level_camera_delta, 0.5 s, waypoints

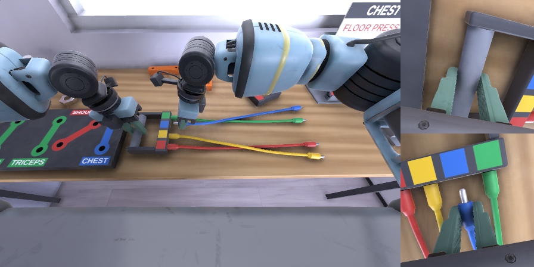R -57 348 267, -26 97 1, -2 -2 100, 16. L -205 364 244, 20 98 1, 98 -20 1, 26. Base. Head 0 57. Camera 390, 0 84 54, 100 0 0

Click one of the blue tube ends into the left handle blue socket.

R493514497500500500484 L500499500500500499474 B500500500 E500500
